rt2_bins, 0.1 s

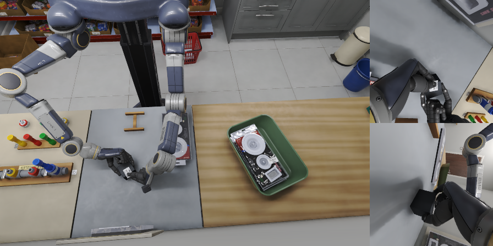R 569 -34 46, 67 48 -57, -58 82 0, 36, tips 17 11 124, 17 79 125, 6 45 63, -10 43 55, -22 42 51. L 608 -5 65, -25 -89 -39, -39 -28 88, 0, tips 14 -41 125, 17 -51 125, 6 -44 64, -10 -42 57, -22 -41 52. Base. Camera 809 203 951, -45 4 -89, 5 100 2

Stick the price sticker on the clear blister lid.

0 128 128 128 128 128 128 199 128 128 128 128 128 128 128 128 128 128 128 128 128 128 128 128 128 129 130 125 128 255 128 128 128 128 128 128 128 128 128 128 128 128 128 128 128 128 128 128
